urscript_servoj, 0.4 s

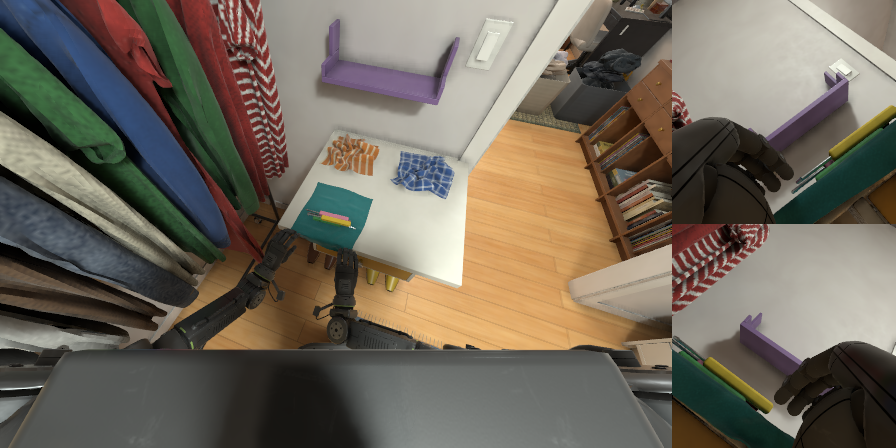R joints 5 11 -71 72 78 79 -57, 408 -2 815, 91 -4 -41, 40 -3 91, 42, tips 13 12 104, 18 67 105, 3 67 105, -11 67 103, -23 69 91. L joints 3 33 -47 74 30 48 -1, 464 148 815, 77 -49 -41, -34 22 -91, 44, tips 12 -11 105, 18 -67 106, 3 -67 106, -11 -68 102, -23 -70 92. Torso joints 799. Base. Head 0 57. Camera 121 28 1457, 54 -2 -84, 0 -100 2
servoj([0.0851, 0.1980, -1.2387, 1.2530, 1.3670, 1.3782, -0.9946]) # right
rq_move(121) # right
set_thumb([0.013, 0.012, 0.104]) # right
set_index([0.018, 0.067, 0.105]) # right
set_middle([0.003, 0.067, 0.105]) # right
set_ring([-0.011, 0.067, 0.103]) # right
set_little([-0.023, 0.069, 0.091]) # right
servoj([0.0561, 0.5691, -0.8204, 1.2829, 0.5252, 0.8367, -0.0177]) # left
rq_move(117) # left
set_thumb([0.012, -0.011, 0.105]) # left
set_index([0.018, -0.067, 0.106]) # left
set_middle([0.003, -0.067, 0.106]) # left
set_ring([-0.011, -0.068, 0.102]) # left
set_little([-0.023, -0.070, 0.092]) # left
set_torso([0.799])
set_base([0.000, 0.000, 0.0000])
set_head([0.0011, 0.9998])

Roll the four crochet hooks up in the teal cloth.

servoj([0.0834, 0.1771, -1.1583, 1.2025, 1.3202, 1.3155, -0.9468]) # right
set_thumb([0.013, 0.012, 0.105]) # right
set_little([-0.023, 0.070, 0.091]) # right
servoj([0.1195, 0.5231, -0.8395, 1.1986, 0.5105, 0.8402, 0.0097]) # left
rq_move(116) # left
set_index([0.018, -0.068, 0.106]) # left
set_base([0.000, 0.000, 0.0002])
